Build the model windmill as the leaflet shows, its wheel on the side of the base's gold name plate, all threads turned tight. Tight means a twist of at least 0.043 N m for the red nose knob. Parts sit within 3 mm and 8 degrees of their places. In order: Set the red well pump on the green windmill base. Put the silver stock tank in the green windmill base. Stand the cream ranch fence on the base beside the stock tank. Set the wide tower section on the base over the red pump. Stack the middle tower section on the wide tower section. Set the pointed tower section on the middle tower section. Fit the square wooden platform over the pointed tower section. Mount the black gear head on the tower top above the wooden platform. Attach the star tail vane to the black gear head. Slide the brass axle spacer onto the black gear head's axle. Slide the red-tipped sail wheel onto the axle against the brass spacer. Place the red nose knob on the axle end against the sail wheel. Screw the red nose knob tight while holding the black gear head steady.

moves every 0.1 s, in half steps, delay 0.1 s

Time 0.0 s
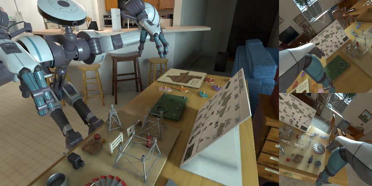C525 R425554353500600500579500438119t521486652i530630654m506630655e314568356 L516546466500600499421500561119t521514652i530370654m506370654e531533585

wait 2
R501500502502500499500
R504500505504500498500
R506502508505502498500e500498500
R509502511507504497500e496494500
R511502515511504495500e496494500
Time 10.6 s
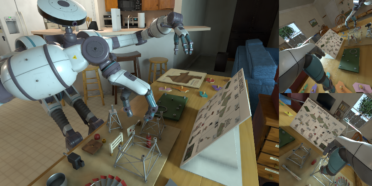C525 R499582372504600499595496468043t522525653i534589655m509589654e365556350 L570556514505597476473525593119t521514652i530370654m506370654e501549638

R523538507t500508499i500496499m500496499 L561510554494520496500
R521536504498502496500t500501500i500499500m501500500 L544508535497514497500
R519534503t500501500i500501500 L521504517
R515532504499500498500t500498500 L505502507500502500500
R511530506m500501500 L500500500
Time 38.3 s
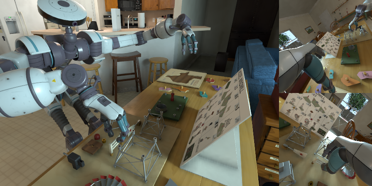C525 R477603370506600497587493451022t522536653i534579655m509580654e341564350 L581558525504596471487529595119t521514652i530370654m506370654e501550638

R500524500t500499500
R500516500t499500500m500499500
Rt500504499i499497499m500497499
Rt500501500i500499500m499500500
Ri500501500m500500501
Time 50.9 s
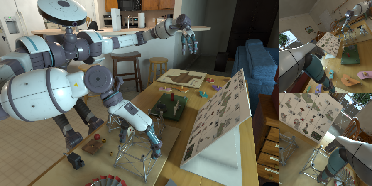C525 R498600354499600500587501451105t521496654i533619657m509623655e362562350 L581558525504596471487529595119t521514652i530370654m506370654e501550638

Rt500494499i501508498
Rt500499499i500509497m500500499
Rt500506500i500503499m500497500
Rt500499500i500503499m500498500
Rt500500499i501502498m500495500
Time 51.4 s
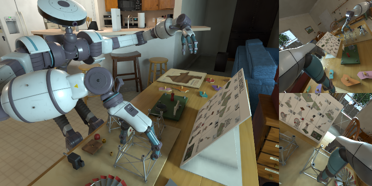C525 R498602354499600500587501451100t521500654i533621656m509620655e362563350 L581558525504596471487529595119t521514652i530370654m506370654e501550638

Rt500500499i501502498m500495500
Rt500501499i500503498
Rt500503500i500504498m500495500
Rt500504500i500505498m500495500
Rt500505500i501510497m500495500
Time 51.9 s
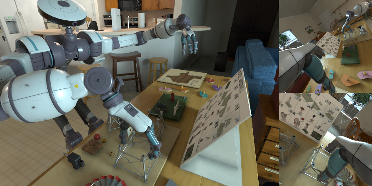C525 R498602354499600500587501451095t521500653i533618657m509613655e362563350 L581558525504596471487529595119t521514652i530370654m506370654e501550638

Rt500499500m501500500
Rt500504501i500507499m500498500
Rt500509501i500501500m500496500
Rt500512501i500498501m500494500
R500498500
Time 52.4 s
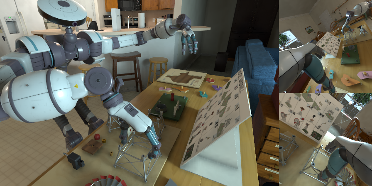C525 R498602354499600500587501451095t521503654i533624655m509613655e362563350 L581558525504596471487529595119t521514652i530370654m506370654e501550638

R500482500m500492499
R500466500i500499500
R500456500e506476499
R500460500t500508500i500499500
R500474500
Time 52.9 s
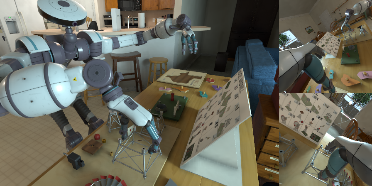C525 R498595354499600500587501451091t522505654i533621656m509612654e363560350 L581558525504596471487529595119t521514652i530370654m506370654e501550638

hold
hold
Rt499509500i500499500m500491499
R498494501
R499476503
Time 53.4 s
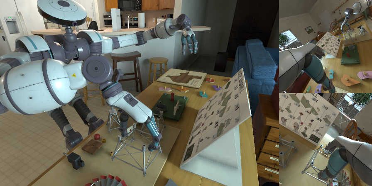C525 R498593354499600500587501451090t522505654i533620656m509612654e363559350 L581558525504596471487529595119t521514652i530370654m506370654e501550638

R501452502
R502426504
R505408511501500502500e522458501
R514404531e532452503
R523414553500498500500e544458507
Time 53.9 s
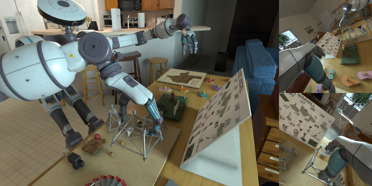C525 R498576356499600500587501451090t522505654i533619656m509612654e366553350 L581558525504596471487529595119t521514652i530370654m506370654e501550638

R536438578502498499500e557470510
R545464598504498498500e565480513
R550488609504496498500e573490516
R552502613504496498500e572492519
R552510613e575496522
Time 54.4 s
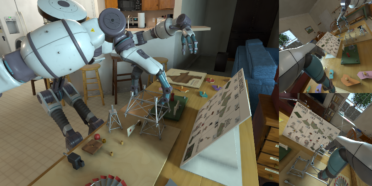C525 R509565380500600503588501453090t522505654i533619656m509612654e381546353 L581558525504596471487529595119t521514652i530370654m506370654e501550638

R552506613504498498500e577496525
R550512614504496498500e578498529
R551508611504496498500e577498532
R551510611504496498500e576500534
R551510611505498498500e579500540
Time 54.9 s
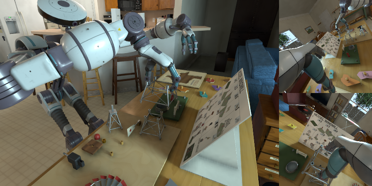C525 R523568410501600506589502455090t522505654i533619656m509612654e402545360 L581558525504596471487529595119t521514652i530370654m506370654e501550638

R550508614505498498500e578498544
R550508614504496498500e581500550
R551508611503496497500e581502554
R551512611503498497500e578502558
R550520609504498498500e571502558
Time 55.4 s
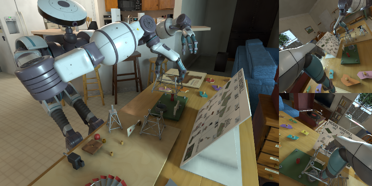C525 R537570440502600509591502458090t522505654i533619656m509612654e423545373 L582558525504596471487529595119t521514652i530370654m506370654e501550638

R547530602504498498500
R537548584503498497500
R527562562503498497500
R518570540e519538518
R512572523e512536512
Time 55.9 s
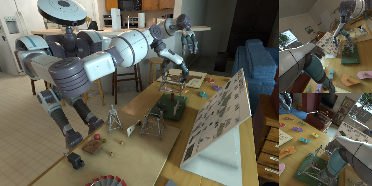C525 R547582463503599512591502459090t522505654i533619656m509612654e439549387 L582558525504596471487529595119t521514652i530370654m506370654e501550638

R506564513e504534505
R502548505e497528497
R500526500
hold
R498498501
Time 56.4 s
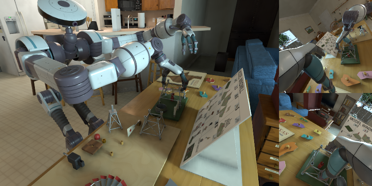C525 R548595465503599512591502459090t522505654i533619656m509612654e441557388 L582558525504596471487529595119t521514652i530370654m506370654e501550638

hold
hold
hold
R500502500502500499500
R500506500501500497500
R500508500
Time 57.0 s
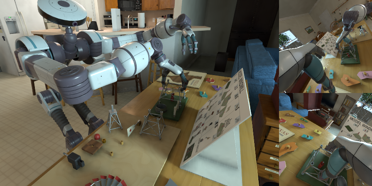C525 R548595465504599513591502459090t522505654i533619656m509612654e441557388 L581558525504596471487529595119t521514652i530370654m506370654e501550638

R500506500
R500506500
R500506500t498509500
hold
hold
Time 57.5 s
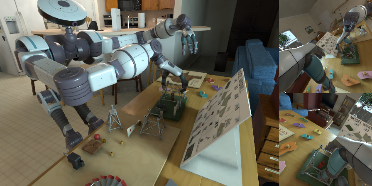C525 R548597465505599513591501459090t521505653i533619656m509612654e440559388 L582558525504596471487529595119t521514652i530370654m506370654e501550638

hold
R500506500
R500512500
R500510500
hold
hold
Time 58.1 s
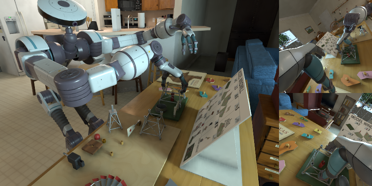C525 R548599465504599513591501459090t521505653i533619656m509612654e440560388 L581558525504596471487529595119t521514652i530370654m506370654e501550638

R500502500t500505500m500496500
Rt500499500m500499500
Ri500501500m500501500
Rt500499500
Rt500499500i500502500m500501500
Rt500499500i500502500m500502500
Rt500494500i500504499m500506500
Rt500490500i500505499m500511500
Ri500505498m500509500
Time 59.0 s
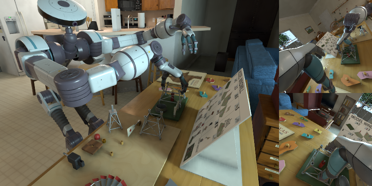C525 R548599465505599512591501459097t521502653i534623656m509616654e440560388 L581558525504596471487529595119t521514652i530370654m506370654e501550638

Ri500506498m500504500
hold
hold
R497476499i500499500
R495450493i500498501e498468496
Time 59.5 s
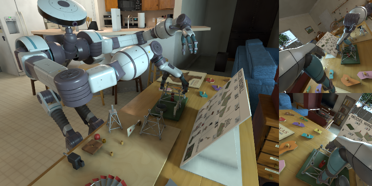C525 R548599465505599513591501459113t521493653i533629654m509624654e440560388 L581558525504596471487529595119t521514652i530370654m506370654e501550638

R487426475498500501500e486454484
R477420451496500502500i500498500e475454474
R461438421496500502500i500497500e451466452
R451464399495498502500i500497500e431480438
R446488386495498502500e421496434
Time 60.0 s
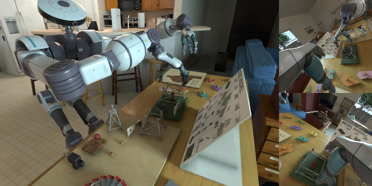C525 R543583456504599510591500459111t521493653i533625655m509624654e434550382 L581558525504596471487530595119t521514652i530370654m506370654e501550638

R445504384495498502500e415504435
R445512384493498503500e412508438
R443510385493498503500e407506442
R443510385495498502500e405506448
R444512387495498502500e408508455
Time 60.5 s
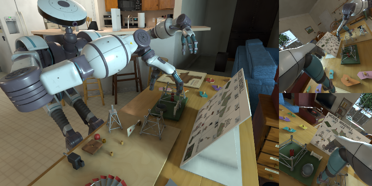C525 R528583425503600504592499461110t521493653i533624655m509624654e411551365 L582558525504596471487529595119t521514652i530370654m506370654e501550638

R447522394495498504500e416512463
R454526405495498502500e424514470
R470532432e443516479
R483532462496500502500
R494524485
